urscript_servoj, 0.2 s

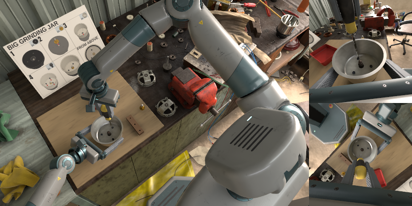R joints 112 6 -117 97 -69 65 139, 555 49 207, -1 1 -100, 85 53 -1, 29. L joints 54 52 -83 109 -73 26 -53, 542 74 69, 16 -85 -50, -98 -18 0, 122. Torso joints 699. Base. Camera 109 201 1080, 35 -33 -88, -68 -73 0
servoj([1.9481, 0.1049, -2.0354, 1.6855, -1.1994, 1.1304, 2.4202]) # right
rq_move(197) # right
servoj([0.9475, 0.9089, -1.4497, 1.9087, -1.2779, 0.4456, -0.9205]) # left
rq_move(13) # left
set_torso([0.699])
set_base([0.000, 0.000, 0.0000])

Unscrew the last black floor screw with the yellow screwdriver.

servoj([1.9469, 0.1050, -2.0349, 1.6841, -1.1978, 1.1334, 2.4138]) # right
rq_move(255) # right
servoj([0.9487, 0.9089, -1.4491, 1.9084, -1.2776, 0.4466, -0.9196]) # left
rq_move(33) # left
set_base([0.000, 0.000, -0.0002])
